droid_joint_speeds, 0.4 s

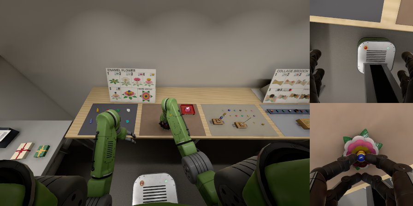R joints -13 -24 73 55 133 130 -95, 457 -110 41, 0 0 -100, -48 -88 0, 10, tips 19 -13 146, 18 12 145, -18 6 145, -18 -7 144. L joints -3 -55 82 87 117 152 -150, 343 182 103, 0 0 -100, 0 -100 0, 126, tips 18 74 147, 18 -74 147, -18 -74 147, -18 74 147. Torso joints 769. Base. Camera 107 -5 748, 63 -4 -78, -6 -100 0

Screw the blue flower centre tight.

[-0.03, 0.31, -0.42, 0.22, -0.12, 0.19, 2.08, 1.00, 0.000, 0.000, 0.000, 0.000, 0.000, 0.000, 0.000, 0.000, 0.000, 0.000, 0.000, 0.000, 0.00, 0.00, 0.00, 0.00, 0.00, 0.00, 0.00, 0.00, 0.000, 0.000, 0.000, 0.000, 0.000, 0.000, 0.000, 0.000, 0.000, 0.000, 0.000, 0.000, 0.000, 0.000, 0.000, 0.000]
